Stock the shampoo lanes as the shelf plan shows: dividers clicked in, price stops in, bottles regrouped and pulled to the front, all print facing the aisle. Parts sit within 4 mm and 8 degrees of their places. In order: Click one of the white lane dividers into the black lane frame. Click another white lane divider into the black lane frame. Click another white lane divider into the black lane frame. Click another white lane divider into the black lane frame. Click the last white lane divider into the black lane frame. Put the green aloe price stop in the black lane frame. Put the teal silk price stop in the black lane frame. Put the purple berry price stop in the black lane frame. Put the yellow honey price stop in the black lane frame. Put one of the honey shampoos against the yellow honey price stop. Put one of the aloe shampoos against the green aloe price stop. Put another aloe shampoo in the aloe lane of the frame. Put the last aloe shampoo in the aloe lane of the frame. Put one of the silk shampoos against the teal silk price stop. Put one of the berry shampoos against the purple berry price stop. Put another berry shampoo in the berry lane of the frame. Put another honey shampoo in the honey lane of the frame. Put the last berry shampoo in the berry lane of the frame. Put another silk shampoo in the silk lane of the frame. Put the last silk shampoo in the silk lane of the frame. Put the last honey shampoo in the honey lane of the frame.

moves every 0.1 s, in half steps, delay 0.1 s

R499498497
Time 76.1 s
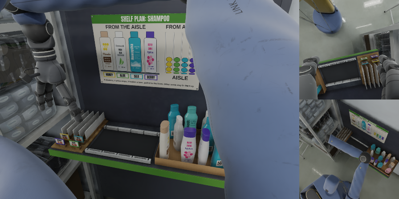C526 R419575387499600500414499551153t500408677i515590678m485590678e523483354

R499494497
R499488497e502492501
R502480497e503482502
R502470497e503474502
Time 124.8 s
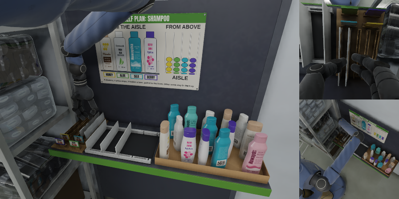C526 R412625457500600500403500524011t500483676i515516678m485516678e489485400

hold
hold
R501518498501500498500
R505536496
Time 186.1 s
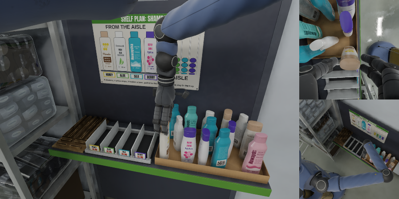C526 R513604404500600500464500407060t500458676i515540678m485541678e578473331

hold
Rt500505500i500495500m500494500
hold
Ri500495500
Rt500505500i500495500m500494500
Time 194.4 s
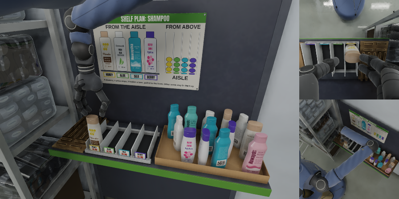C526 R438595420498600502406498533053t500461677i515537678m485537678e529468382

R610486510501548503500e585502436
R615496509500552500500
R615500509500552500500
R615498509502552501500e574514431
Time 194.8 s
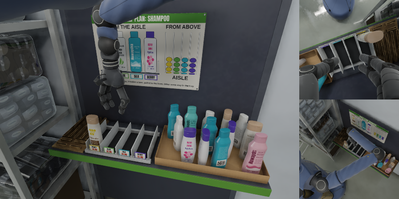C526 R463593422497600503424496565053t500461677i515537678m485537678e547466368

R615496509502550501500e571510429
R613496508503550499500e565512430
R615498509503552499500e555514435
R614498510503552499500e553514434
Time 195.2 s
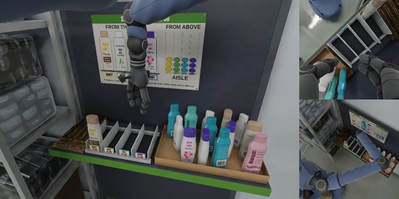C526 R489593424498600505454494589053t500461677i515537678m485537678e563469353

R614496510503552499500e546512439
R615496509503552499500e542514441
R615496509503550499500e537516445
R615496509503550499500e531512451
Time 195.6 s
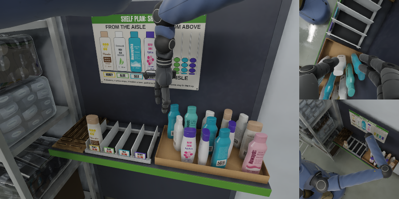C526 R515593427499600507493493599053t500461677i515537678m485537678e573471339

R614498510504552498500e525510457
R616496511502552497500e521510463
R614496510502550497500e519512467
R611496511504550498500e515516476
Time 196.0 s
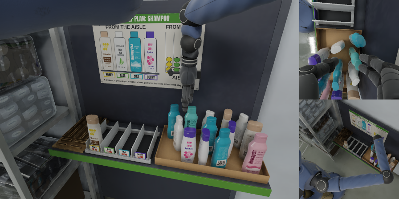C526 R541593429502600508531492595053t500461677i515537678m485537678e579473329

R605498509502548497500e512514481
R586500507502540497500e505512492
R559504504502528497500e503512495
R529500502501514498500
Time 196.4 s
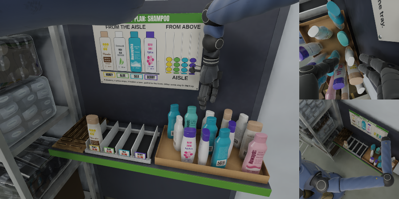C526 R563594431506600508560490579053t500461677i515537678m485537678e582475324

hold
Ri500502500
hold
R496500500501500498500t500505500i500496500m500496500
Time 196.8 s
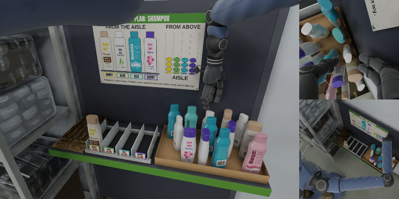C526 R566594431506599508563490577053t500461677i515536678m485537678e582475323

R498516499501504498500t500506500i500495500m500495500
R502534497498508499500t500506500m500495500
R502544497498508499500t500506500i500495500m500495500
R502546497500506500500t500505500i500495500m500495500
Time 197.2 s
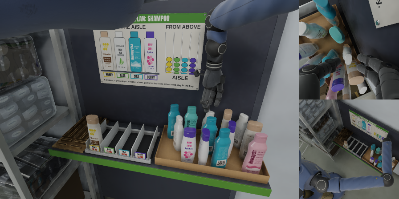C526 R567599431507599508566489574042t500467677i515531678m485532678e582478324

R499538497500504500500t500502500i500499500m500499500
R498526496t500508498i500495499m500494499e495512511
R497510498t500501500i500499500m500498500
R497500498m500498500
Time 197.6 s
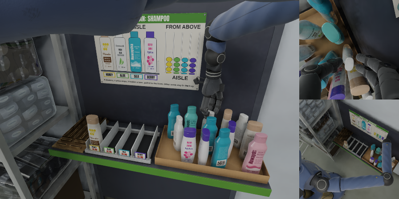C526 R567608431508599507568490573031t500474676i515527678m485528678e581482326

hold
hold
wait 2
R498496499
R499494497
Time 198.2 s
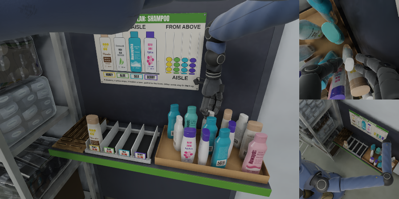C526 R567608431508599507568490573032t500472677i515527678m485527678e581482326

hold
R498496499
hold
hold
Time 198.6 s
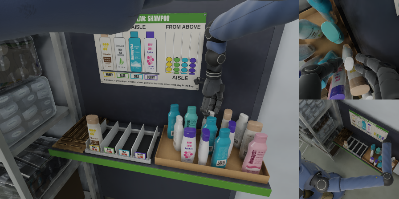C526 R567607431508599507568489573032t500472677i515527678m485527678e582481326

R497496498t500505500i500495500m500495500
hold
Rt500506500m500495500
Rt500505500i500495500m500495500
Rt500506500i500496500m500495500
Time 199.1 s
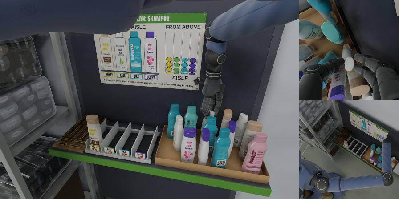C526 R567607431508599507568490573023t500477677i515522678m485523678e582481326

Rt500506500i500495500m500495500
Rt500502499i500499500m500499500
Rt500512495i500492497m500491497
Rt500522489i500483493m500483493
Rt500529485i500478490m500477490
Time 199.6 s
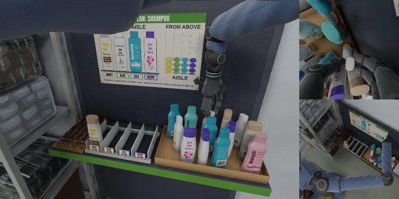C526 R567607431508599507568490573017t500480677i515520678m485520679e582481326

hold
Rt500528486i500478491m500477490
hold
hold
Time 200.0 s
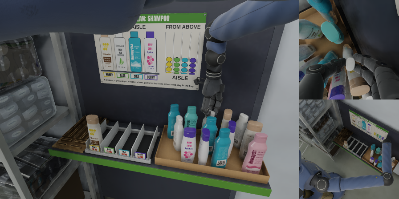C526 R567608431508599507568490573015t500482676i515519677m485519678e582482326

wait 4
R497494498
hold
hold
R497466498
R497434498
R497402498e503462488
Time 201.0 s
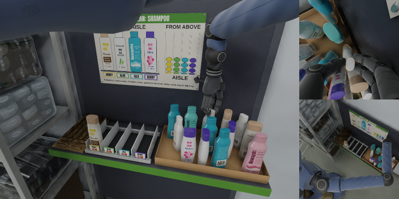C526 R567603431508599507568489573015t500482676i515519677m485519678e582481325

R496380495e501450487
R498366496e499450490
R496366495e499450487
R494378491e496454491
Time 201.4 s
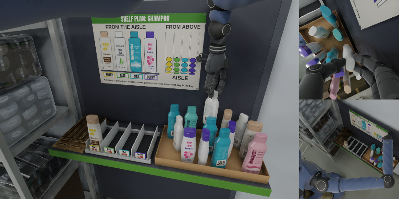C526 R567578430508599508568489573015t500482676i515519677m485519678e583471320

R491392485498498499500e497458489
R475428472498486499500e499456483
R456468465498470499500e497446479
R434488470497448501500e493454489
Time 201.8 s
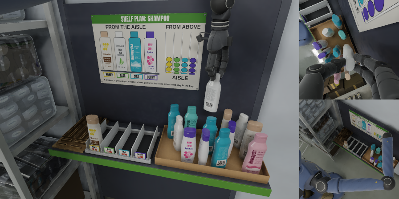C526 R564560426507599509562488578015t500482676i515519677m485519678e583460316

R418492484499430502500e493474500
R407496491499416502500e493486507
R398496493499408502500
R394496492499404502500
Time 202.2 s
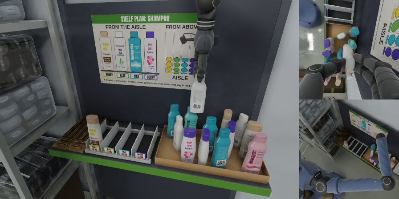C526 R546559423502599511512489599015t500482676i515518677m485519678e582452314

R394496492499402502500e485488528
R393496494499402502500e479484537
R391496493499402502500e476484542
R391496493499402502500e474486545
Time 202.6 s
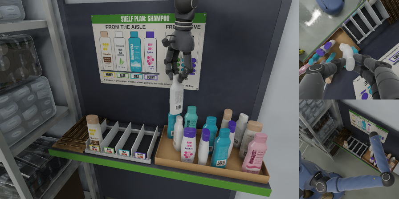C526 R523560422495599509442490581015t500482676i515518677m485519678e578449320

R393496494499404502500e468484551
R393496494499404502500e458478559
R394496495499406502500
R394496495499406502500e454492566
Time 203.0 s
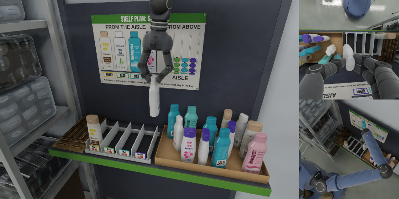C526 R500560421491600503403490521015t500482676i515518677m485519678e570443332

R393496494499404502500e447492569
R393498494499404502500e439482570
R393504494499404502500e431478572
R391518493499404502500e420484578
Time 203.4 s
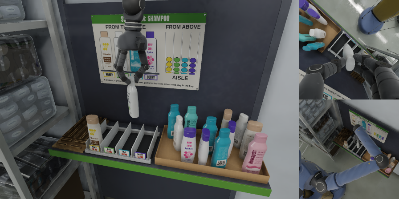C526 R477560420491600495413490451015t500482676i515518677m485519678e557439347

R391538493499404502500e413494582
R404562494500416500500
R428586495500434500500
R454592495501458503500
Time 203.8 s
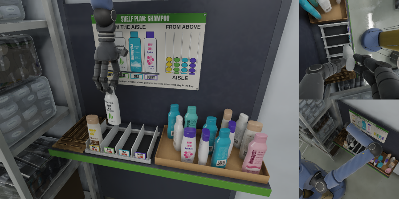C526 R455571418497599490462490408015t500482676i515518677m485519678e538437365

R479578496502480501500e480548535
R495548497502494501500e491532518
R498518496
R497500498
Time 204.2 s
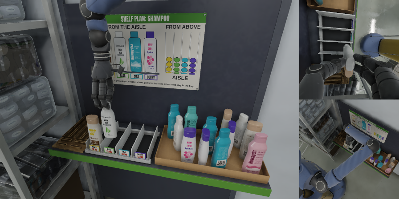C526 R451587418498599489476489403015t500482676i515518677m485519678e531446374

hold
hold
hold
hold
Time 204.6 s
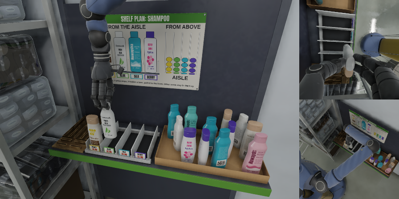C526 R451587418498599490476490403015t500482676i515518677m485519678e532446375

R498498499
R498500499
hold
hold
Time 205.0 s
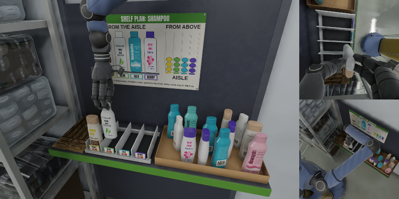C526 R451587418498599490476489403015t500482676i515518677m485519678e532447375

hold
R498510499500498500500
R500528500
R499544497499498502500
R497552493
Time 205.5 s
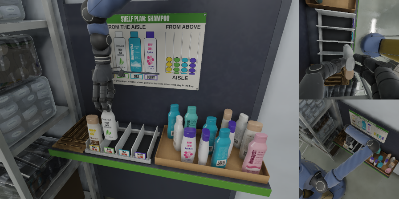C526 R451591418498599490477489403015t500482676i515518677m485519678e532449376

R496552491e496538514
R496546488e495530511
R495536490
R495526492
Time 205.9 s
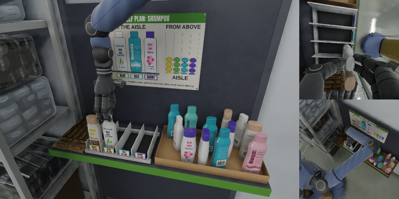C526 R451602417497599489478489403015t500482676i515518677m485519678e531457378

R498516496
R498514496
R497506498
hold
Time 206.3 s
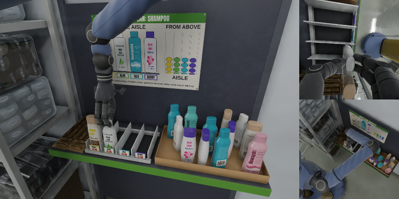C526 R451608416497599489478489403015t500482676i515519677m485519678e531461379

hold
R498502499t500521491i500483494m500482493
R498500499t500507497i500494498m500494498
Rt500499500i500501500m500501500
Rt500498500i500502500m500502500
Rt500497500i500503500m500503500
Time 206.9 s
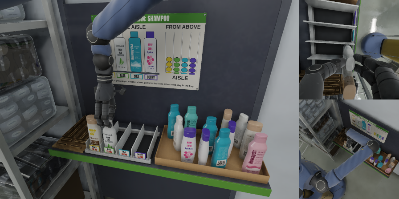C526 R451608416497599489478489403018t500480676i515520678m485521678e531461379

Rt500496500i500504500m500504500
Rt500486500i500513500m500512500
Rt500488500i500511500m500510500
Rt500492500i500507500m500507500
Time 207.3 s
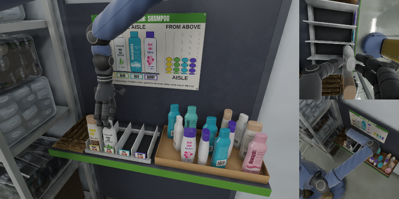C526 R451608416497599489478489403035t500471676i515528678m485528678e531461379

Rm500502500
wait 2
R497496498
R497494498
R498490499
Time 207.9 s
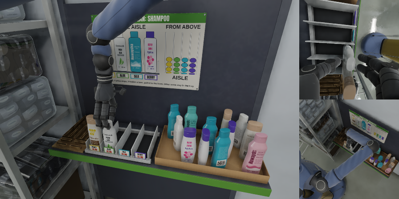C526 R451608416497599489478489403043t500467676i515532678m485532678e531461379

R503474499
R512458500501498498500
R538448500501492498500
R567444502503488499500e541454457
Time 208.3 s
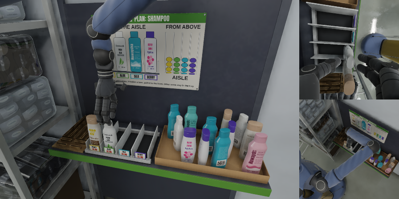C526 R454602416498599490479490403043t500467676i515532678m485532678e532457378

R591456503503486499500e560474446
R604472504503482499500e575508441
R612486507503480499500e576518439
R611492508506482499500e566510440
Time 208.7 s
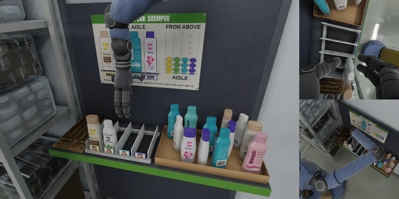C526 R475594418498600492491492401043t500467676i515532678m485532678e545452366

R610496505506482499500e567526438
R608496504506482499500e567528436
R611498504506482499500
R610498505506482499500e556532438
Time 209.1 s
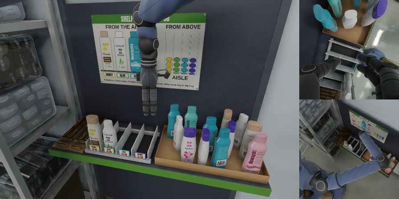C526 R500593419499600496505496400043t500467676i515532678m485532678e561456351

R607498506506482499500e552536440
R604500507506482499500
R582502505504486498500
R556502502503490499500
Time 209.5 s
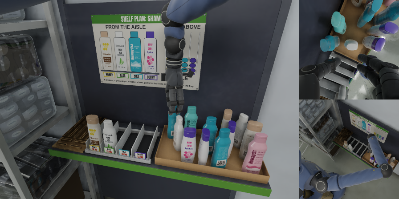C526 R524594421499600499518499402043t500467676i515532678m485532678e572460338

R526500500
hold
hold
hold
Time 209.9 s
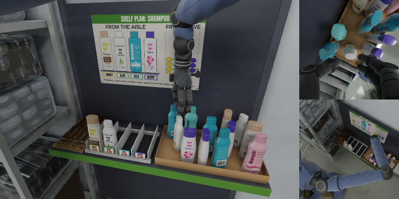C526 R529595421499600500522500402043t500467676i515532678m485532678e574461334

hold
hold
R497496498
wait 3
R499516497
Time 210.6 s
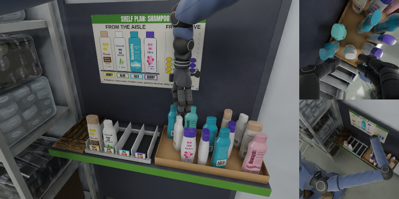C526 R529594421500600500521500402043t500467676i515532678m485532678e574461334

R500534496
R499546497e500538512
R500544500501500498500e506550506
R499538497e504544505
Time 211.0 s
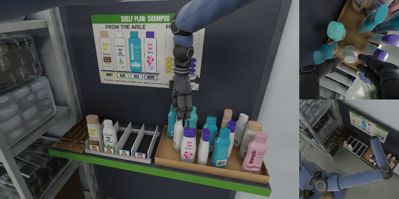C526 R530603421500600500522500402043t500467676i515532678m485532678e574465335

R497526498e503530502
R497512498e501516503
R497500498
hold
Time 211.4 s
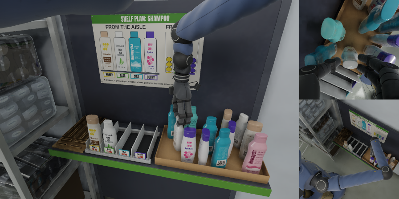C526 R530608421500600500521500402043t500467676i515532678m485532678e575472336

hold
Rt500504500i500496500m500496500
Rm500495500
Rt500504500i500496500
Rt500504500i500496500m500495500
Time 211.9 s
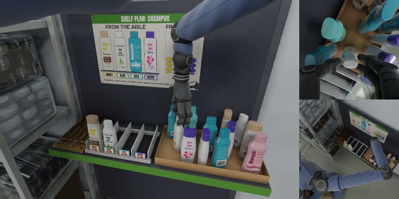C526 R530608421500600500521500402038t500469676i515530678m485530678e575471336

Rt500504500i500496500m500495500
Rt500504500i500496500m500495500
Rt500504500i500496500m500499500
Rt500499500i500496500
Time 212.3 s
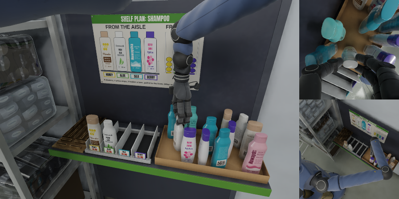C526 R530608421500600500521500402029t500474677i515525678m485525678e575471336

Rt500504499m500496499
Rt500515495i500490497m500487496
Rt500522491i500486494m500482494
Rt500521492i500485495
Ri500485495m500483494
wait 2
R494472498
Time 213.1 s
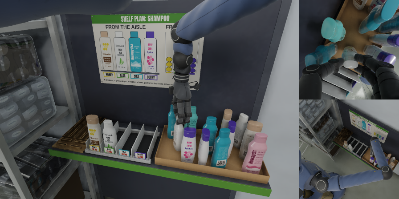C526 R530608421500600500521500402025t500476676i515523677m485523678e575471336

R488446500500506500500
R468422501500522500500t500523491i500483494m500481493
R447412502500540500500t500521492i500484495m500482494
R423424506498556499500t500524490i500482494m500480493
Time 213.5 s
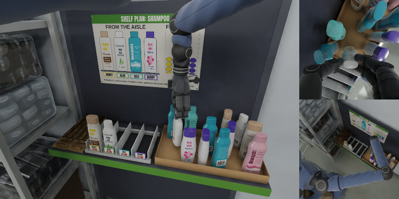C526 R527599421500600500514500401025t500476676i515523677m485523678e575468335

R408448508498568499500t500527488i500479492m500476491
R399468510498572499500t500528488i500478492
R400482508500574500500
R401492506500576500500
